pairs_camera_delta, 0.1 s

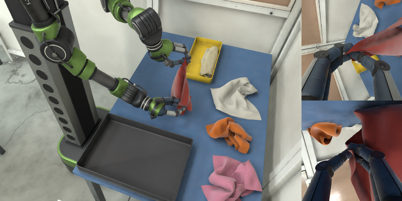R 137 28 1048, 95 2 30, -19 -74 65, 0, tips 0 -6 146, 12 2 147, -12 5 147. L 133 -156 923, 83 21 53, -53 60 60, 0, tips 0 4 142, 12 -6 145, -12 -6 145. Base. Camera 892, 0 -66 -75

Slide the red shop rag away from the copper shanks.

R: position x=+0 y=+0 z=+0 thumb thumb_x=+0 thumb_y=+24 thumb_z=-14 index index_x=+0 index_y=-19 index_z=-10 middle middle_x=+0 middle_y=-19 middle_z=-10 | L: position x=+0 y=+0 z=+0 thumb thumb_x=+0 thumb_y=-13 thumb_z=-7 index index_x=+0 index_y=+13 index_z=-6 middle middle_x=+0 middle_y=+14 middle_z=-7 | base forward=+0 left=+0 turn_left=+0.0
